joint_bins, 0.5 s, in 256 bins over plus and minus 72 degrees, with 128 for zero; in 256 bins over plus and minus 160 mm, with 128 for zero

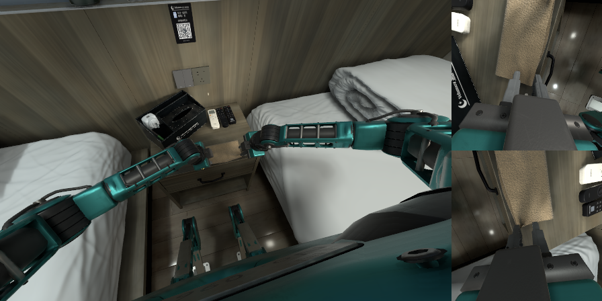R joints 47 50 -85 99 -143 44 156, 460 -194 43, 42 20 -88, 91 -5 42, 23. L joints 40 15 -76 84 28 -61 -20, 456 -32 44, 37 -27 -89, -93 -6 -37, 27. Torso joints 28. Camera 110 -19 591, 55 -15 -82, -26 -96 0

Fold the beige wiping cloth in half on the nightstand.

146 146 131 138 171 142 100 144 140 145 137 150 156 109 120 146 128
